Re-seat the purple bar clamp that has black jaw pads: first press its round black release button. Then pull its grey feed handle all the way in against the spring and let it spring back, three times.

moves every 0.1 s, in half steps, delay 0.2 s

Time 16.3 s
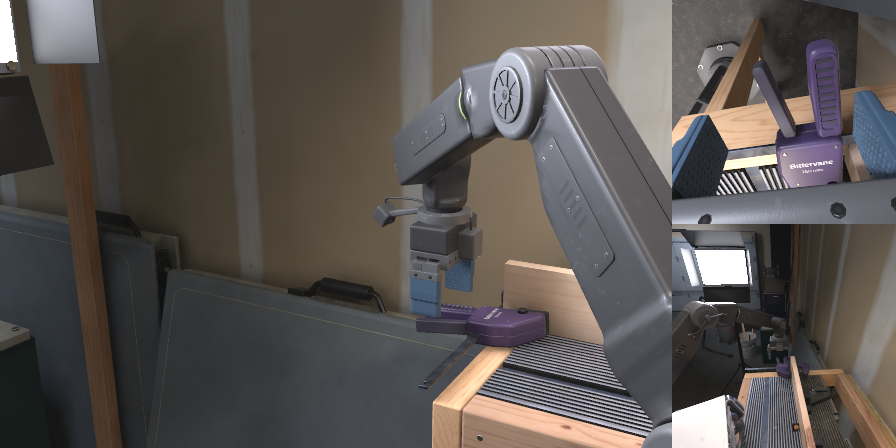C516 R533594478500600500554500584094

R504534512
hold
hold
hold
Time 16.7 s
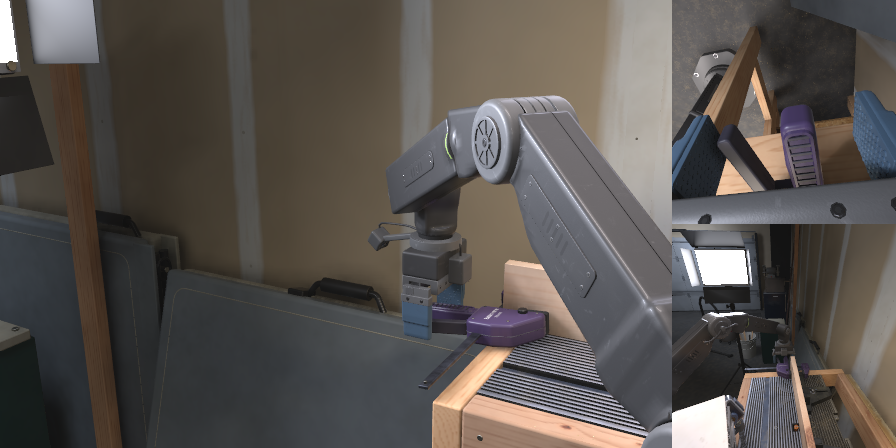C516 R532605485500600500554500584094

R500500500500500500460
R500500500500500500460
R500500500500500500460
R500500500500500500460
R502500499500500500460
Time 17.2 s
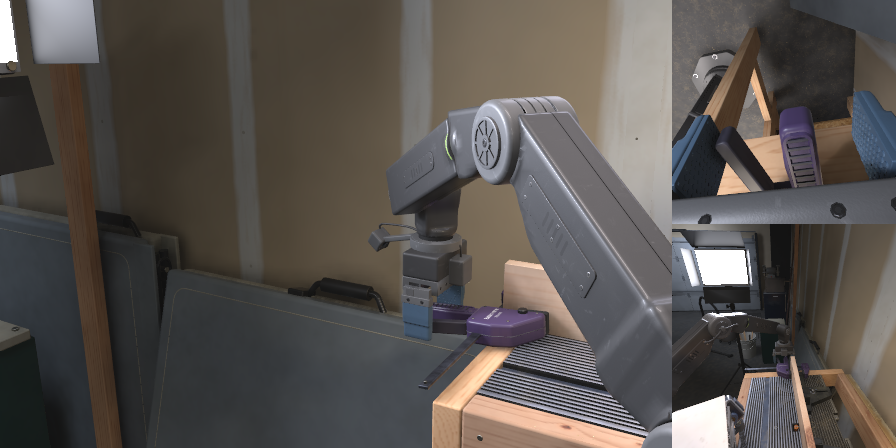C516 R532605485500600500554500584088

R503500500500500500463
hold
R501500502
hold
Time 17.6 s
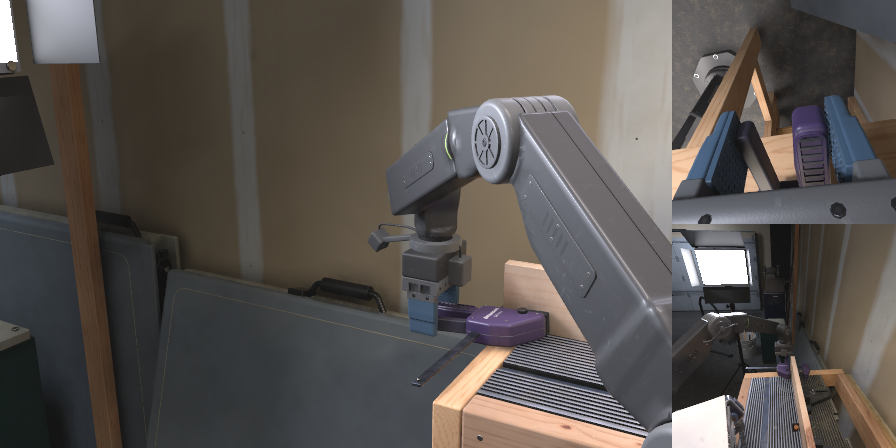C516 R532605484500600500554500584053

hold
R497500500500500500540
R497500500500500500540
R497500500500500500540
R500500503500500500540
